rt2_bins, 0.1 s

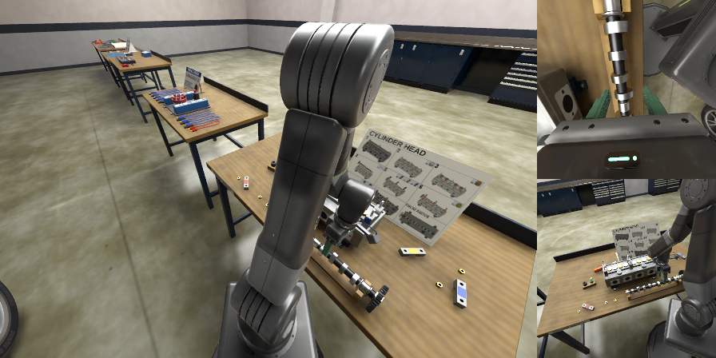R 247 -220 109, -10 13 -99, -61 78 16, 59. Base. Camera -85 -3 703, 75 -1 -66, -2 -100 0

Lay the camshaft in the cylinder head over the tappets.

0 128 128 127 128 128 128 118 128 128 128
